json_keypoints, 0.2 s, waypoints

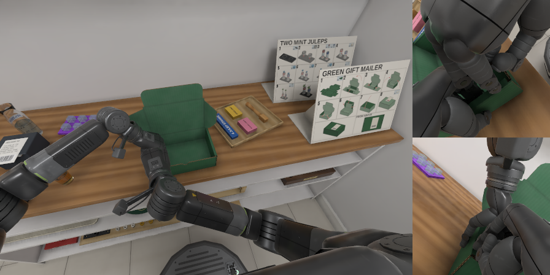R 416 98 881, 47 12 -88, 85 20 48, 0, tips 21 44 80, 17 49 125, 6 43 75, -10 41 66, -22 39 60. L 468 103 832, 0 18 -98, -1 98 18, 5, tips 16 -39 123, 21 -58 125, 4 -58 125, -12 -57 122, -28 -56 109. Base. Head -12 48. Camera 85 -15 1384, 63 -14 -77, -21 -98 1
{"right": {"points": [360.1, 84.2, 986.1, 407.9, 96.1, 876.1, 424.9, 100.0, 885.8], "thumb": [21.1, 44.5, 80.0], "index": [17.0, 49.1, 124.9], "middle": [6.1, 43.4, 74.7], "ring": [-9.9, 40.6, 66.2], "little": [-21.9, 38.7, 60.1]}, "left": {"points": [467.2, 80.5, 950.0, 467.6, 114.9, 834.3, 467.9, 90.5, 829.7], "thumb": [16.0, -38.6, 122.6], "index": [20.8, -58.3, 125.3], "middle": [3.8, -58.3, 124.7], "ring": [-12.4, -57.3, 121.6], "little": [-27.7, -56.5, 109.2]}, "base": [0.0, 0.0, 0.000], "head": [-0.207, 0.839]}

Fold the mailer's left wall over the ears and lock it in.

{"right": {"points": [362.5, 82.8, 977.0, 408.3, 93.1, 866.2, 425.6, 97.0, 875.5], "thumb": [21.3, 43.7, 80.5], "index": [18.0, 41.8, 122.7], "ring": [-9.8, 40.4, 66.8], "little": [-21.9, 38.7, 60.0]}, "left": {"points": [467.8, 82.7, 949.2, 468.1, 115.1, 833.2, 468.4, 95.4, 829.5], "thumb": [19.8, -69.4, 105.3], "index": [19.6, -37.5, 115.6], "middle": [5.0, -47.4, 119.7], "ring": [-11.8, -51.4, 119.2], "little": [-27.1, -54.8, 108.6]}, "base": [0.1, 0.1, 0.000]}
